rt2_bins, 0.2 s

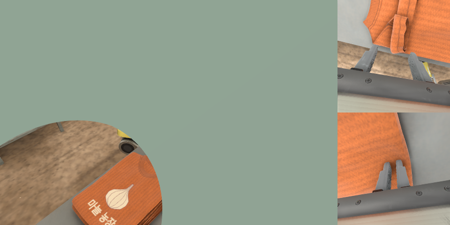R 367 -51 17, 1 1 -100, -57 -82 -1, 12. L 406 200 103, 6 7 -100, -57 -82 -9, 64. Base. Camera 311 -1092 750, -14 82 -56, 99 12 -8

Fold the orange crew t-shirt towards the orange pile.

0 119 114 127 128 128 128 227 128 128 128 128 128 128 106 128 128 128
